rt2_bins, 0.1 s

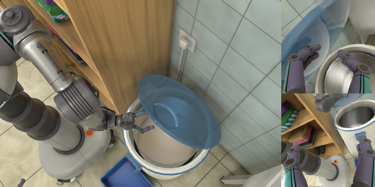R 305 -83 895, -23 91 -35, 91 8 -40, 83, tips 0 -50 96, 8 49 97, -8 49 97. L 361 305 831, 66 73 -17, 51 -61 -61, 26, tips 0 20 96, 8 -16 97, -8 -19 97. Camera 521 172 1643, -30 20 -93, 67 74 -6

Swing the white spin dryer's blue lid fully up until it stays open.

0 128 128 128 128 128 128 0 128 128 128 128 128 128 128 128 128 128 140 139 130 141 131 168 128 128 128 128 128 128 128 128 128
